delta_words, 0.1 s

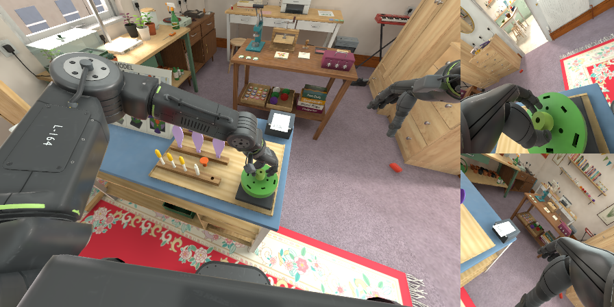R 357 256 307, 0 100 0, 12 0 99, 81, tips 13 -10 103, 18 89 104, 3 90 105, -11 90 102, -24 88 86. L 100 460 281, -14 99 -4, -97 -15 -19, 36, tips 12 -15 104, 20 -64 105, 5 -65 105, -8 -35 52, -18 -33 47. Base. Head 7 52. Camera 587, 0 79 62, 100 0 0

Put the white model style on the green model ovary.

R right 0 L left 7 up 29 tipaway 0 open 3t500500500i500500500m500500500r500501503l500500502 B500500500
